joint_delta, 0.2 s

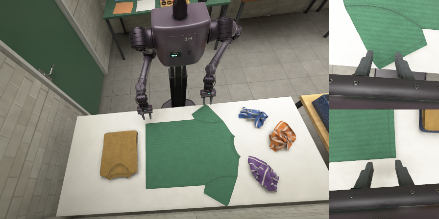R joints -39 -5 17 115 -21 -57 4, 293 -287 896, 31 0 -95, 0 -100 0, 42. L joints -51 33 -26 120 23 -40 23, 215 204 894, 42 0 -91, 0 -100 0, 42. Torso joints 945. Base. Camera 805 -90 2014, -45 -4 -89, 7 99 -9

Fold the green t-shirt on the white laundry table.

R477496501497510597489500 L483502486495540558482500 B500500500
